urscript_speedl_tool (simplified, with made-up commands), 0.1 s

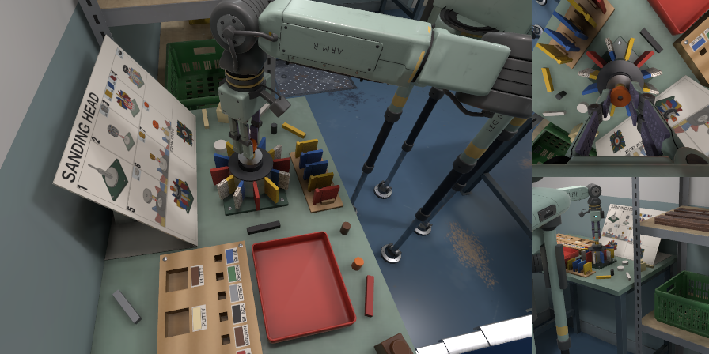R -35 437 425, 0 100 0, -57 0 -82, 29. Base. Camera 1392, 0 79 61, 100 0 0

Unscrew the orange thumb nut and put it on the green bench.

speedl(in_tool([0.000, 0.000, -0.070, 0.00, 0.00, 0.00]), a=5)
rq_move(213)
set_base([0.000, 0.000, 0.00])
